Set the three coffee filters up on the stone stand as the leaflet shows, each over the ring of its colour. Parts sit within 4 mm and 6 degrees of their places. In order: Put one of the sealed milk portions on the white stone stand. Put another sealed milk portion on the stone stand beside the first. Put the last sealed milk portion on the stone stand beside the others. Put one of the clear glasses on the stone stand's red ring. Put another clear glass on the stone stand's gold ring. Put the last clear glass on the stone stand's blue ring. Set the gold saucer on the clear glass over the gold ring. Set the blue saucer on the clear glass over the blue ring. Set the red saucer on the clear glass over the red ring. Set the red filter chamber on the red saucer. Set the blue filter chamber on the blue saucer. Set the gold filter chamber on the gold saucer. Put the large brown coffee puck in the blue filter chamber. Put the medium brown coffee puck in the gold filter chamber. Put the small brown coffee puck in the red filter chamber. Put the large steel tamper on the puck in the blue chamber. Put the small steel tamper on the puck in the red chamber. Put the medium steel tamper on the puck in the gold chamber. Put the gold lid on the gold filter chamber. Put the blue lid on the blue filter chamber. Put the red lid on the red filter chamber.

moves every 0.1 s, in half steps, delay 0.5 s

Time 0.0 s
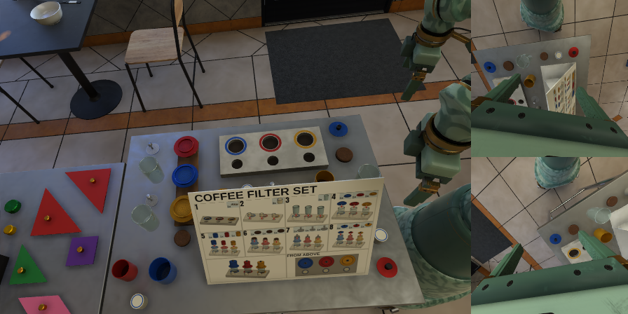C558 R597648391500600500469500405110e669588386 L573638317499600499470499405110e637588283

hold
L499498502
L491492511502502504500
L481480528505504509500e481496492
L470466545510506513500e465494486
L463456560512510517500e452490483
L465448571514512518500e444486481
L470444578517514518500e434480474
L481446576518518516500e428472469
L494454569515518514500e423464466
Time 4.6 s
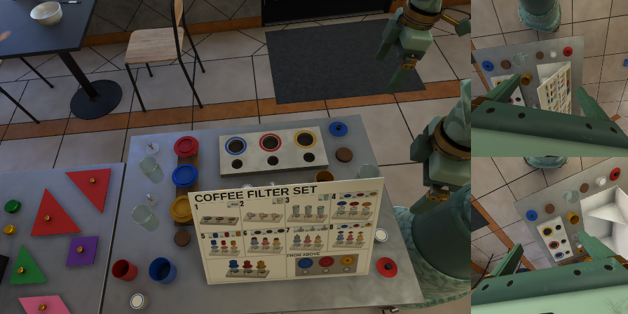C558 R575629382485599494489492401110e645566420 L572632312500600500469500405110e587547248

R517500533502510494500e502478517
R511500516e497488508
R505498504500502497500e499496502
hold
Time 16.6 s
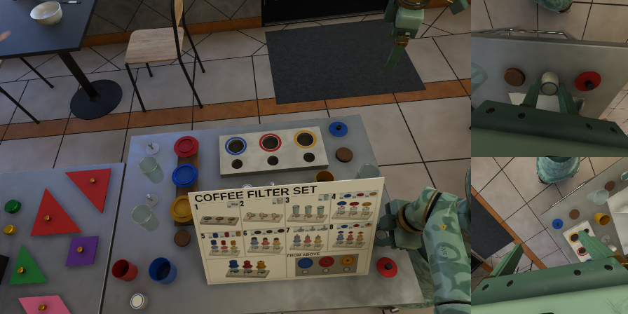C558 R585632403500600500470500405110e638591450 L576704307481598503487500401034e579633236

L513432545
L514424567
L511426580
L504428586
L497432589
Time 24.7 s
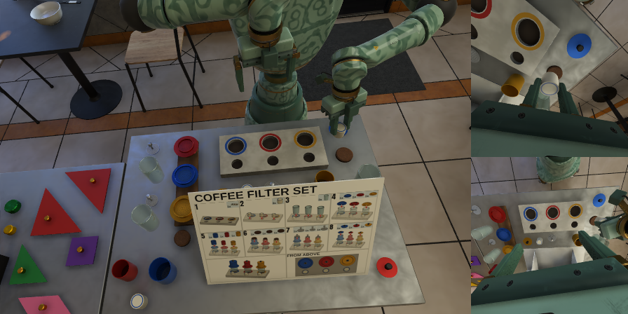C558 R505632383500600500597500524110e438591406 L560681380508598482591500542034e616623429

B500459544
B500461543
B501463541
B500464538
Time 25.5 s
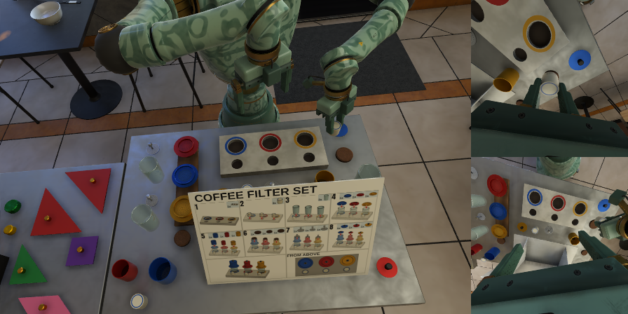C558 R503632369500600500587500550110e432591372 L557681382513598485575500566034e597623445

B500476527
B500478524
B500480521
B500482519
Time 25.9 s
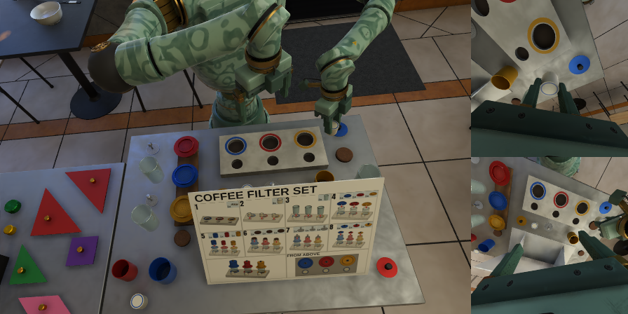C558 R503632364500600500581500559110e433591360 L555681382514598487568500573034e589623449

B500485517
B500487514
B499490511
B499492509
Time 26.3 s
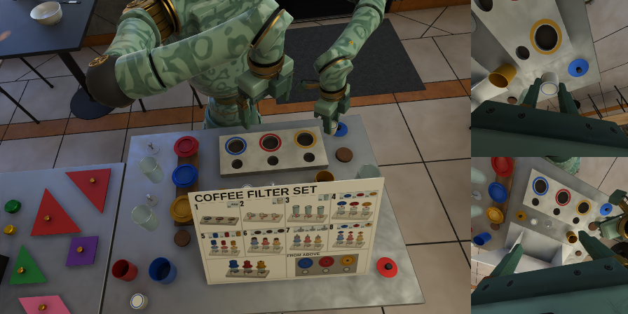C558 R504632361500600500576500565110e434591350 L555681383515598488563500578034e582623452

B500494506
hold
hold
hold
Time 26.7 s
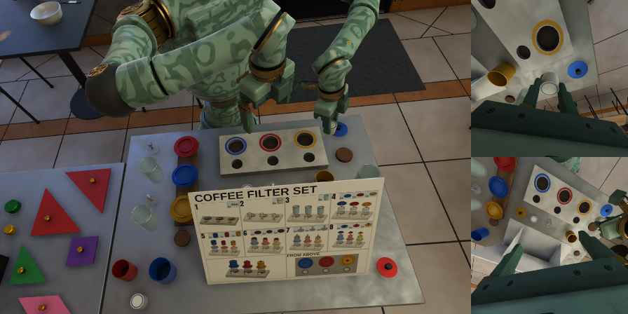C558 R505632358500600500573500568110e435591344 L554681383516598489559500581034e578623454

hold
hold
hold
hold
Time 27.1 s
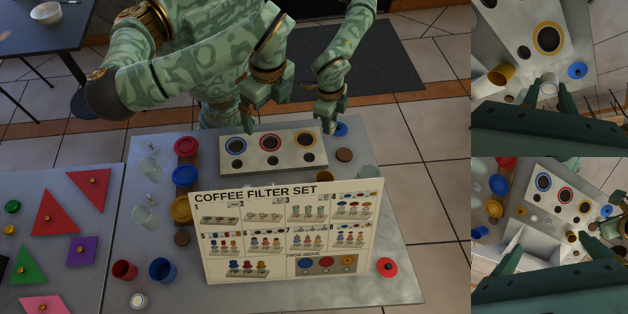C558 R505632358500600500572500569110e435591342 L554681383516598489558500582034e576623454

hold
R488506496 L491498493
R474516488 L476498482
R456532476 L456498466
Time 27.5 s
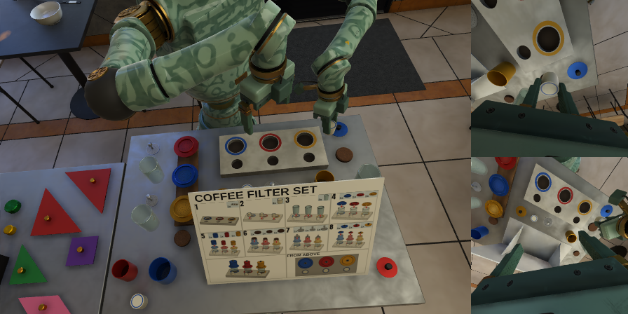C558 R505632358500600500572500569110e435591342 L554681383516598489558500582034e576623454

R443542469 L441504452
R450540474 L441516452
R467528484 L449528461
R485514496500500500500 L470532477
L489530491
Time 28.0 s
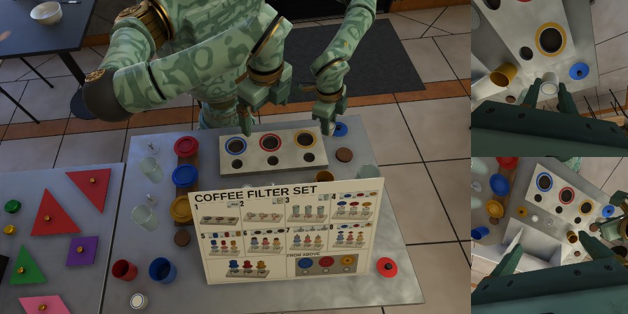C558 R503634357500600500572501569110e433593342 L552681381516598489558500582034e575623452

L498518499
R500498500 L499508502498500499500
hold
hold
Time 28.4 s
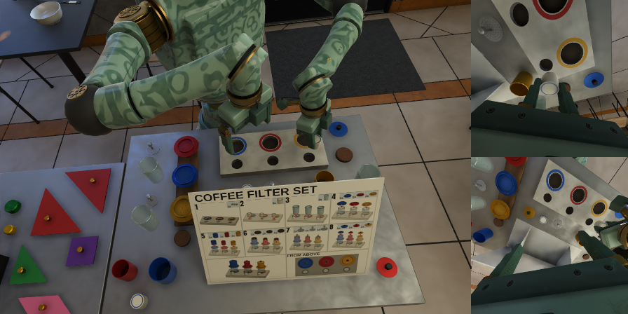C558 R493642351500600500572500569110e422599340 L540685371516598489558500582034e564624442

hold
L500500500
hold
hold
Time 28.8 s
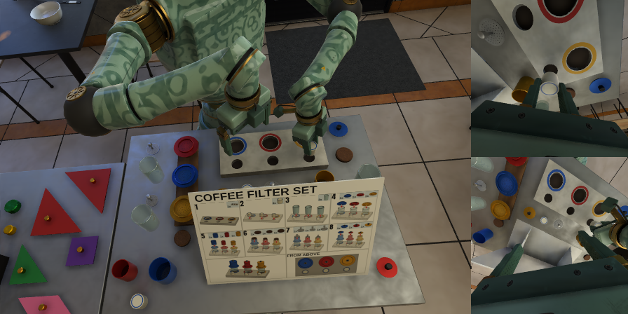C558 R493642351500600500572500569110e422599340 L539689370516598489558500582034e562627441

hold
hold
hold
L499498502
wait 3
L502510501
L502522501
L502528501
L500526500
L500520500
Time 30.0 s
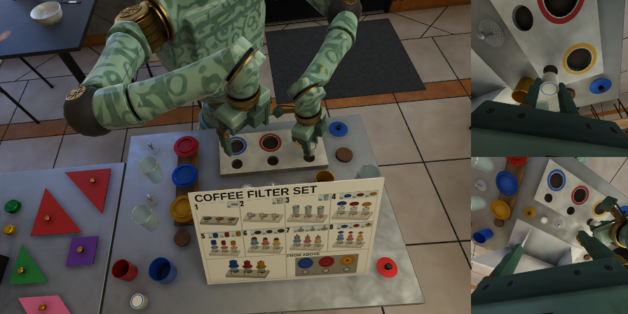C558 R493642351500600500572500569110e422599340 L539689370516598489558500582034e562627441

L500514500
L500512500
L500512503
L500512503
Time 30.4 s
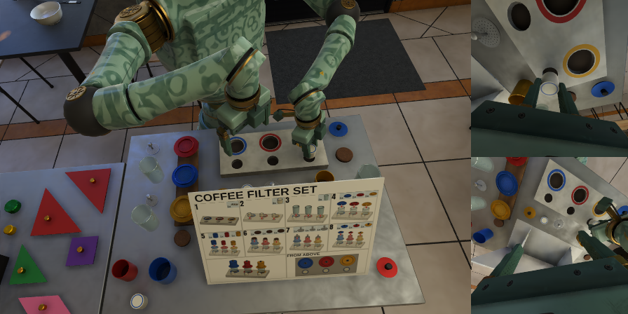C558 R493642351500600500572500569110e422599340 L539694370516598489558500582034e562630441

L500512500
L500510500
L499508502
hold
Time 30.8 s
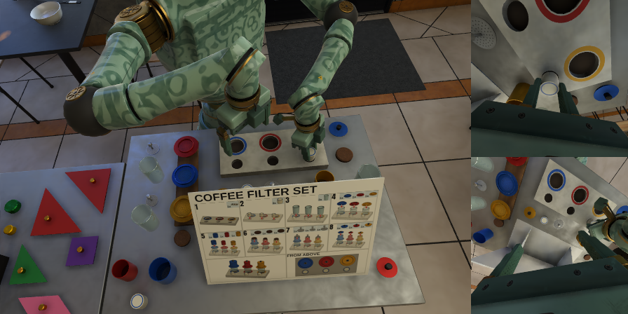C558 R493642351500600500572500569110e422599340 L539697370516598489558500582034e561632441

hold
hold
R498512499 L500500500500500500513
R497528498 L500498500
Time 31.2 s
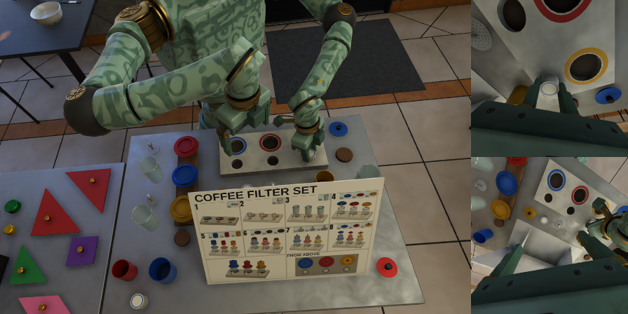C558 R493642351500600500572500569110e422599340 L540700370516598489558500582034e560634441

R493556492 L500486500
R493580487 L502470501
R491598485500498500500 L508446506502500501500
R491604485 L519426512504500505500
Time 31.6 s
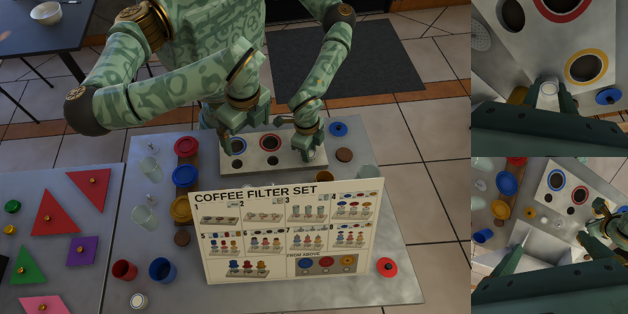C558 R493642351500600500572500569110e422599340 L539700370516598489558500582034e560634441

R491606485 L536416523507500508500
R492606484498500499480e486564505 L551416532507500511500
R491600485 L561420539509500512500
R493592489498498499465 L565422540510500513500
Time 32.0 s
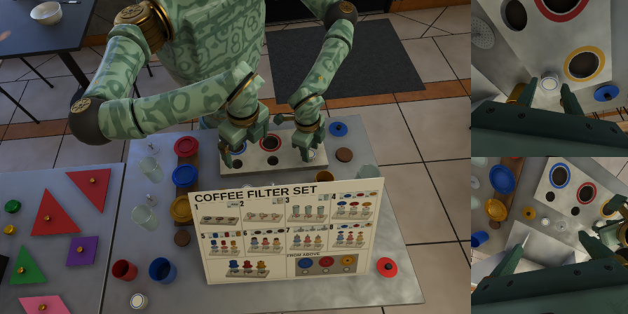C558 R492656349500600500572500569110e420606339 L540696370516598489558500582047e561632441

R496568492 L562428538510500513500
R498542496500500500480 L557438537510500513500
R498520499 L544454529508500509500
L528470519506500505500
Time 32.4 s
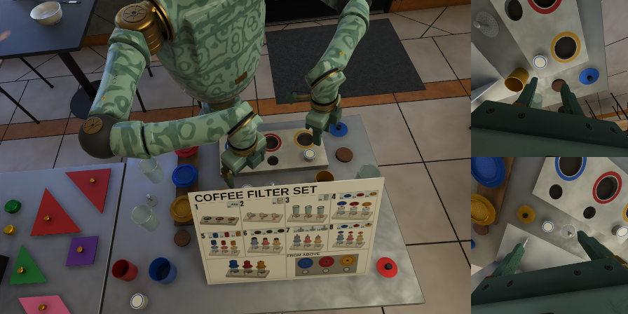C558 R490679345500600500572500570092e418619340 L548679375510599492558501582047e569623445

R500502500 L513486510
hold
hold
hold
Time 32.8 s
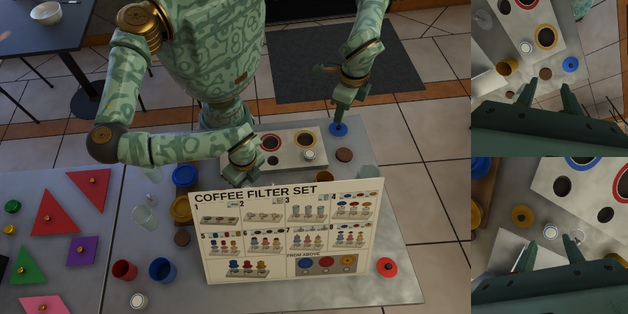C558 R489691344499600500571500570051e417626341 L560665383501600498558501582047e577614454

hold
hold
hold
R499498502
hold
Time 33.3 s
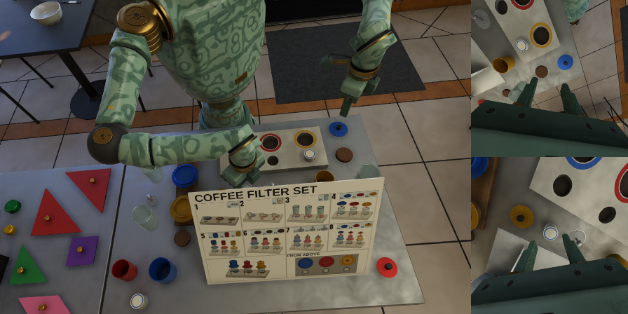C558 R489692344500600500571500570051e417627341 L563663385500600500558500582047e578612455

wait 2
R499510502
R499524504
R501540506
R501550506 L500500500
R500546503
R499532502498498499490
R499516502
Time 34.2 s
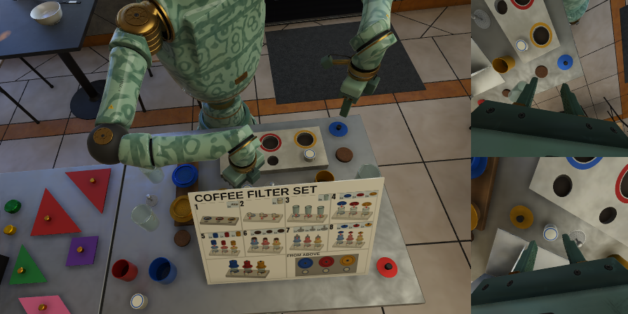C558 R489694344500600500571500570051e417627341 L563663385500600500558500582047e578612455

R499506502
hold
hold
R500498500500502500487
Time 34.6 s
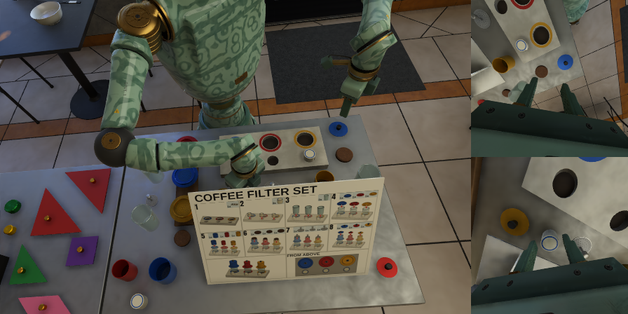C558 R489703345499600500571500570051e418632342 L563663385500600500558500582047e578612455

hold
R500498500500500500500
hold
R500500500500500500493
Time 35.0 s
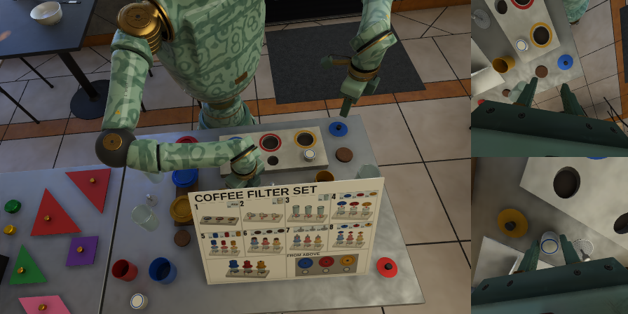C558 R489705345500600500571500571041e418633342 L563663385500600500558500582047e578612455

R499500502500500500504
hold
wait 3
R500498500
hold
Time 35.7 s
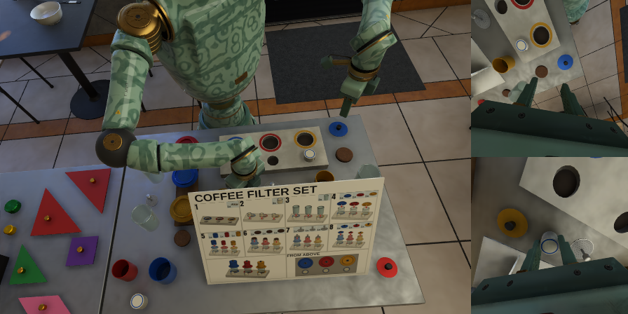C558 R489705345500600500571500570034e419633342 L563663385500600500558500582047e578612455

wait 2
R499486502
R502472504
R513454515
R528442532
R544440552
R558446565
R563454572
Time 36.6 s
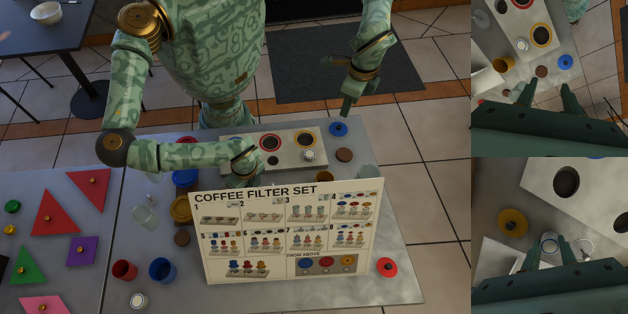C558 R489704345500600500571500570034e418633342 L563663385500600500558500582047e578612455

R563464572
R553482562
R540498549
R522514527
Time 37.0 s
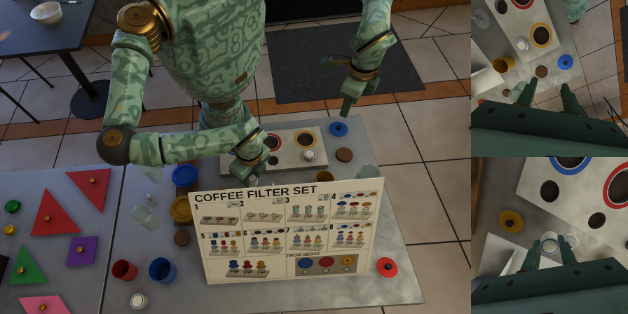C558 R495693351500600500571500570034e423628341 L563663385500600500558500582047e578612455

R510522513
R502518504
hold
hold
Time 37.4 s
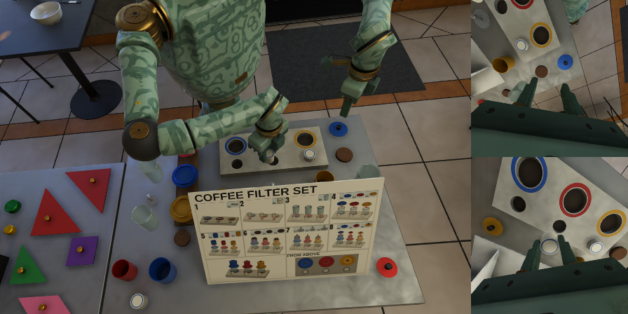C558 R507686365499600500571501570034e439625341 L563663385500600500558500582047e578612455

R500500500
hold
R499500502
hold
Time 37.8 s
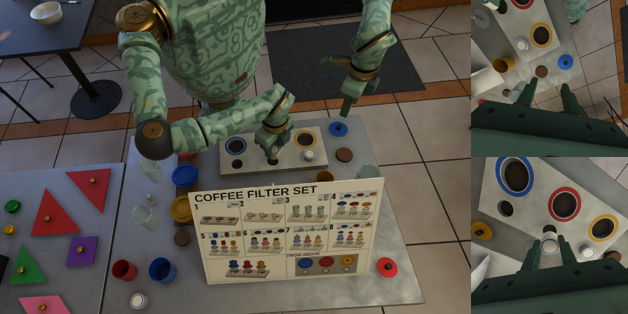C558 R510689369500600500571500570034e443627342 L563663385500600500558500582047e578612455

hold
hold
R499510502
R498522503
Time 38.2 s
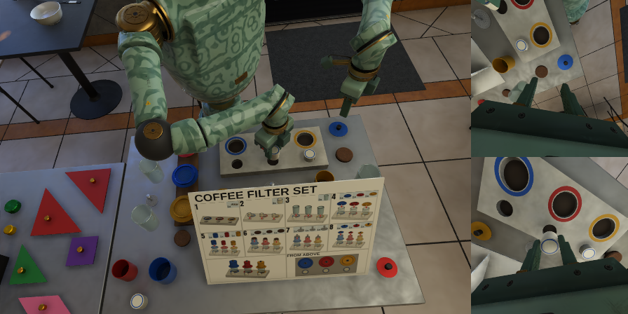C558 R510690369500600500571500570034e443627342 L563663385500600500558500582047e578612455

R498528503
R498528503
R499522502
R499516502
R499512502
R500512500
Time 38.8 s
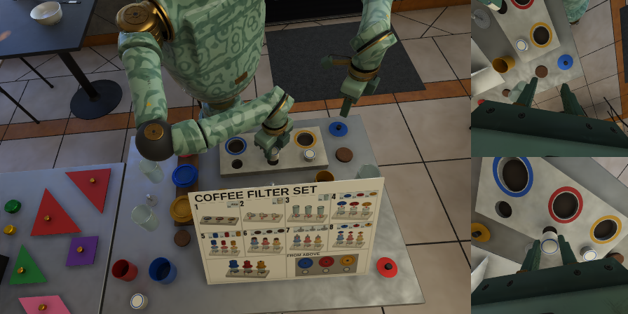C558 R510692369500600500571500570034e443629342 L563663385500600500558500582047e578612455

R500512500
R499512502
R499510502
R500508500
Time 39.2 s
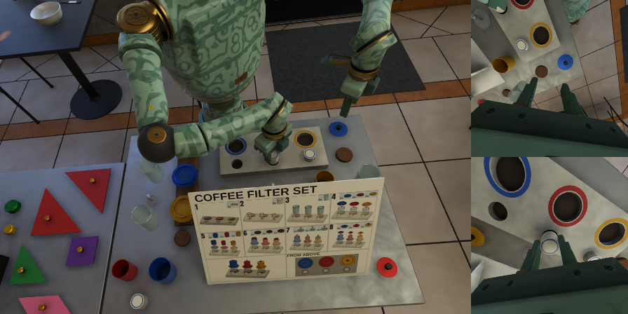C558 R510697370500600500571500570034e443632343 L563663385500600500558500582047e578612455

R500504500
hold
hold
R499498502500500500513
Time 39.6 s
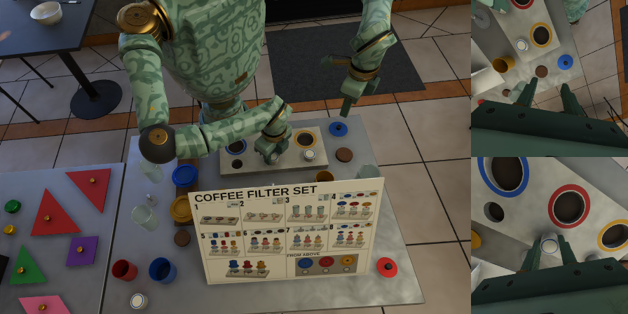C558 R510700370500600500571500570034e443634343 L563663385500600500558500582047e578612455

hold
hold
R500500500
R500498500
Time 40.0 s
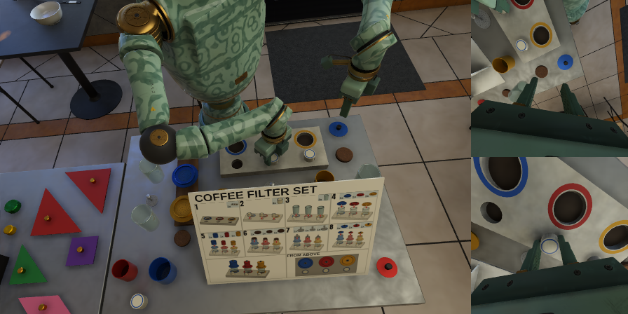C558 R510701370500600500571500570034e443634344 L563663385500600500558500582047e578612455

R499486502
R497468500
R492444491498502499500
R480426480
R464418465498506499500
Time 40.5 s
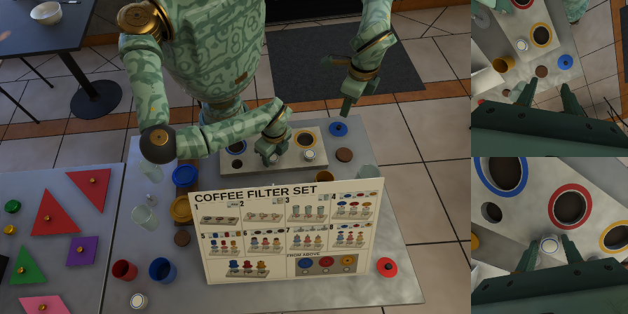C558 R510701370500600500571500570047e443634344 L563663385500600500558500582047e578612455

R452418450498508499503
R444420441498510499500
R441422442498510499504
R441422442498508499500
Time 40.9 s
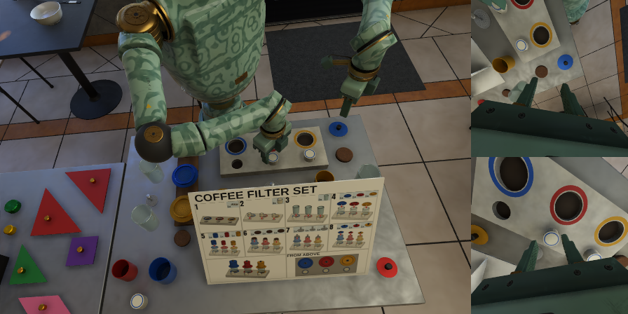C558 R509692368500600499572500570047e442630342 L563663385500600500558500582047e578612455

R443422440498508499500
R443424440498510499500
R441424439497510500500
R441424439497508500500
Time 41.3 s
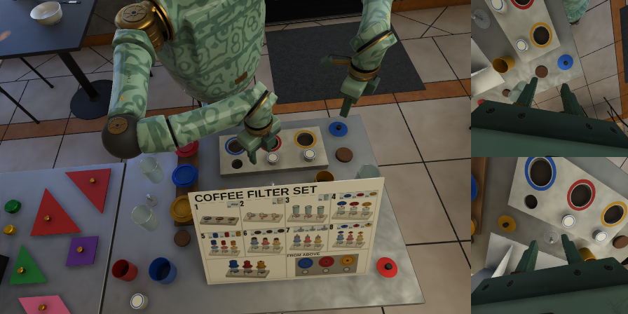C558 R499676358502600498576500566047e430619339 L563663385500600500558500582047e578612455

R441424439496510499500
R441424439496510499500
R439424438497510500500
R438430437498510499500
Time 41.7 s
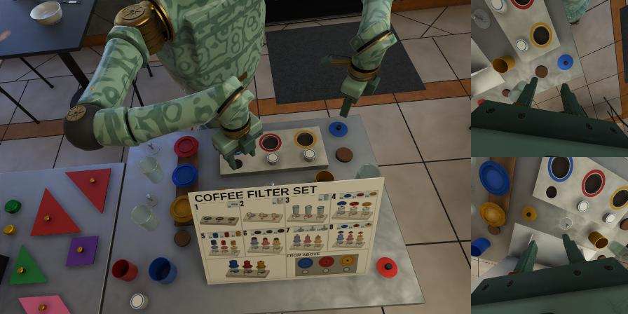C558 R487660345504600496580499561051e414611340 L563663385500600500558500582047e578612455

R436442433496510499500
R430464428496512499500
R423488423496512499500
R423518423496512499500
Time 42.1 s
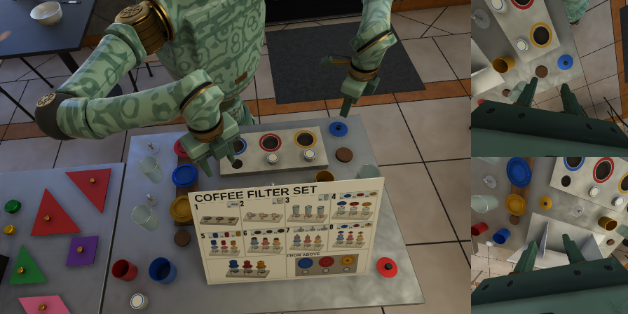C558 R475644332505600494583500555051e403605343 L563663385500600500558500582047e578612455

R428542426496512499500
R434560431494510501500
R438570437494510501500
R440576441496510499500
